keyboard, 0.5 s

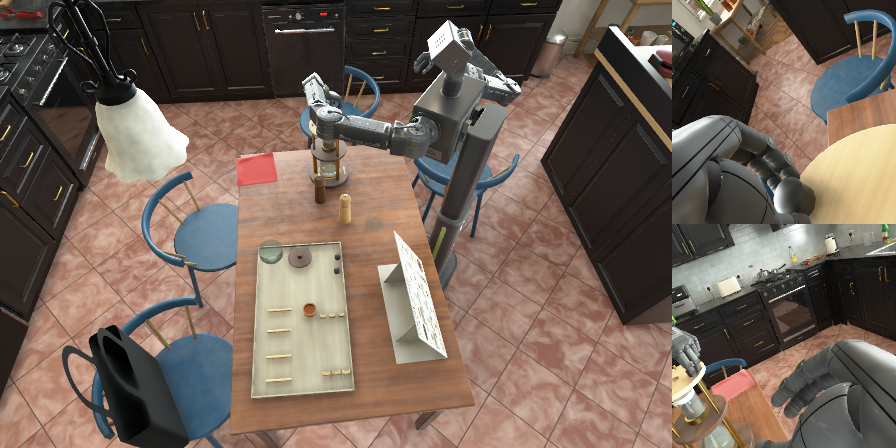R 378 1068 1620, -53 50 -68, -79 0 62, 27, tips 13 20 105, 18 59 106, 3 59 106, -11 60 102, -23 61 92. L -12 1167 1452, 0 100 -1, -79 -1 -61, 21, tips 11 -22 105, 20 -57 105, 5 -55 105, -8 -36 47, -18 -35 43. Base. Camera 1516, 0 81 58, 100 0 0

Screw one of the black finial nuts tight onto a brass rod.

L> d1 q48 z9 thumb 0 4 0 index 0 -3 0 middle 0 -5 0 little 0 0 1
